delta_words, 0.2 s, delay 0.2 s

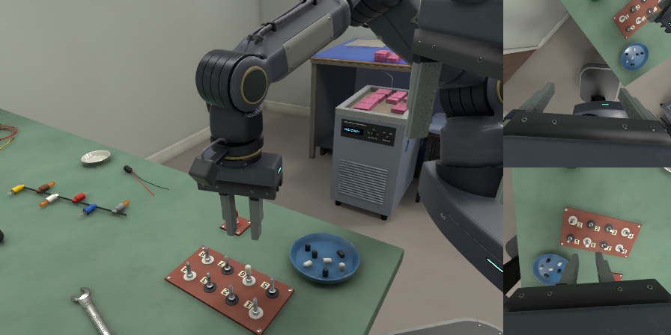R -29 332 422, 0 100 0, -95 0 32, 28. L 169 140 269, 0 100 0, -17 0 99, 110. Camera 453, -2 48 88, 100 5 0

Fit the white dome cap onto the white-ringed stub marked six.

done
